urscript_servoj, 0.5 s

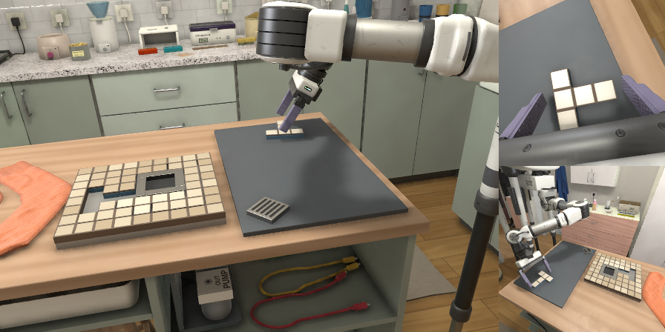R joints 17 96 100 112 116 93 -119, 499 -459 47, 51 -10 -85, -18 -98 0, 108. Torso joints 639. Base. Camera 750 516 426, -14 -88 -45, -98 18 -5
servoj([0.2944, 1.6782, 1.7534, 1.9486, 2.0192, 1.6232, -2.0841])
rq_move(5)
set_torso([0.639])
set_base([0.000, 0.000, 0.0000])

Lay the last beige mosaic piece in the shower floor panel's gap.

servoj([0.2976, 1.6629, 1.7736, 1.9446, 2.0395, 1.6116, -2.0916])
